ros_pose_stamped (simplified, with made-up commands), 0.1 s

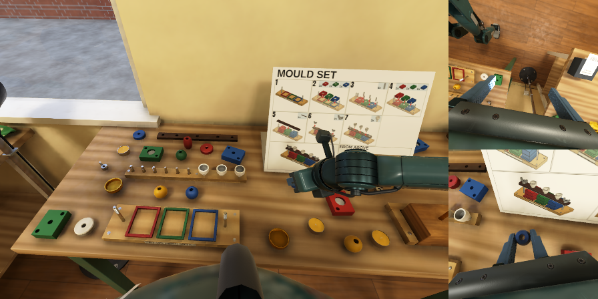R 468 -174 48, 53 18 -83, 33 -94 1, 29. L 180 565 309, 0 0 -100, 0 100 0, 110. Base. Camera 111 4 502, 71 4 -70, 5 -100 0
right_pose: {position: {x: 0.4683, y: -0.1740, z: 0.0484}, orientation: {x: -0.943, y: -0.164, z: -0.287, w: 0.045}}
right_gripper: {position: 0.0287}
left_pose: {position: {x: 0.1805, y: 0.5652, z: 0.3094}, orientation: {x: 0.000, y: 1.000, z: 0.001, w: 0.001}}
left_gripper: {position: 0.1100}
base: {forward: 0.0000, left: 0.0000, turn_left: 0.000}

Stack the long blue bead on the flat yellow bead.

right_pose: {position: {x: 0.4625, y: -0.1948, z: 0.0949}, orientation: {x: -0.944, y: -0.153, z: -0.288, w: 0.042}}
right_gripper: {position: 0.0233}
left_pose: {position: {x: 0.1803, y: 0.5651, z: 0.3095}, orientation: {x: 0.000, y: 1.000, z: 0.001, w: 0.001}}
base: {forward: -0.0001, left: -0.0001, turn_left: 0.000}
